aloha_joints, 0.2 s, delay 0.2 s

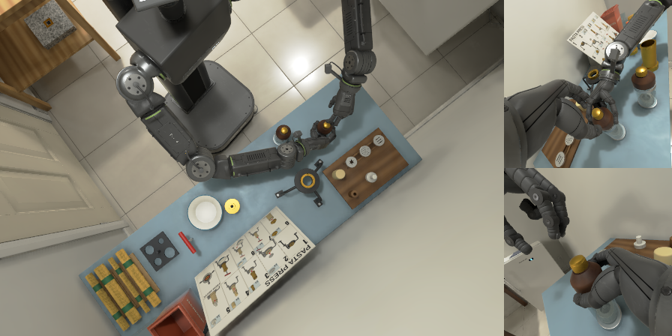R joints 58 15 -78 69 115 -21 15, 561 138 118, -32 85 -42, 94 35 0, 42, tips 13 12 104, 21 66 105, 5 67 105, -8 37 46, -19 35 42. L joints 103 52 -109 97 116 -42 -17, 545 153 214, -8 -14 -99, -61 79 -6, 40, tips 12 -13 105, 20 -65 105, 5 -66 105, -8 -34 55, -18 -33 48. Torso joints 691. Base. Camera 525 -231 1255, -5 7 -100, 75 66 0
[1.797, 0.909, -1.909, 1.692, 2.027, -0.734, -0.297, 0.49, 0.012, -0.013, 0.105, 0.020, -0.065, 0.105, 0.005, -0.066, 0.105, -0.008, -0.034, 0.055, -0.018, -0.033, 0.048, 1.020, 0.264, -1.359, 1.205, 2.003, -0.366, 0.267, 0.52, 0.013, 0.012, 0.104, 0.021, 0.066, 0.105, 0.005, 0.067, 0.105, -0.008, 0.037, 0.046, -0.019, 0.035, 0.042, 0.691, 0.000, 0.000, 0.000]

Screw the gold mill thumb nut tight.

[1.847, 1.040, -1.940, 1.789, 2.007, -0.692, -0.035, 0.50, 0.012, -0.013, 0.105, 0.020, -0.065, 0.105, 0.006, -0.066, 0.105, -0.008, -0.034, 0.054, -0.018, -0.033, 0.050, 1.011, 0.259, -1.352, 1.198, 2.010, -0.373, 0.258, 0.33, 0.013, 0.027, 0.102, 0.020, 0.061, 0.104, 0.005, 0.060, 0.104, -0.008, 0.037, 0.046, -0.019, 0.035, 0.042, 0.691, 0.000, 0.000, 0.000]
